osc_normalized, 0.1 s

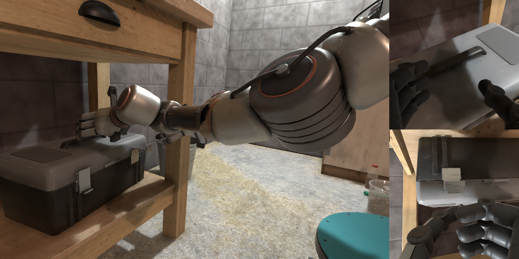R 717 -51 205, 85 8 -52, -10 100 0, 0, tips 0 0 145, 23 11 109, 0 11 108, -23 11 109. L 853 87 225, 82 -36 -45, -49 -85 -21, 66, tips 0 42 145, 23 -41 147, 0 -41 147, -23 -41 147. Base. Camera 385 602 389, 30 -93 -21, -94 -32 6

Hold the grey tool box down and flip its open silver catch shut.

[0.020, 0.002, -0.007, -0.001, -0.010, 0.003, 1.00, 0.000, 0.000, 0.000, 0.000, 0.000, 0.000, 0.000, 0.000, 0.000, 0.000, 0.000, 0.000, 0.026, -0.016, -0.004, -0.001, -0.015, -0.008, -0.05, 0.000, 0.000, 0.000, 0.000, 0.000, 0.000, 0.000, 0.000, 0.000, 0.000, 0.000, 0.000, 0.000, 0.000, 0.000]
